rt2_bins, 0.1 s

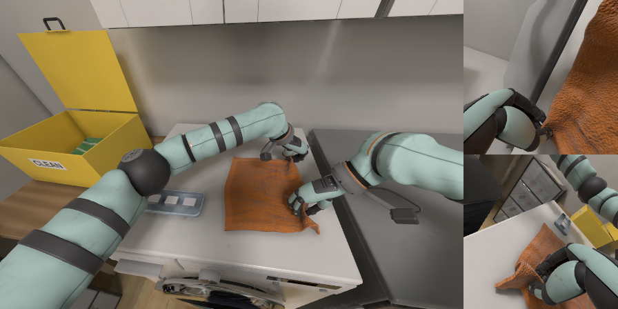R 445 -131 119, 0 0 -100, 1 100 0, 2, tips 14 34 103, 18 49 105, 4 49 104. L 630 -134 119, 34 0 -94, 1 100 0, 1, tips 13 -35 103, 17 -49 105, 3 -48 104. Base. Head 6 24. Camera 245 8 470, 74 10 -66, 10 -99 -3

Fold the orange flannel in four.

0 128 128 127 128 128 128 254 128 128 128 128 128 128 128 128 128 128 128 126 128 128 128 255 128 128 128 128 128 128 128 128 128 128 128 128 128 128
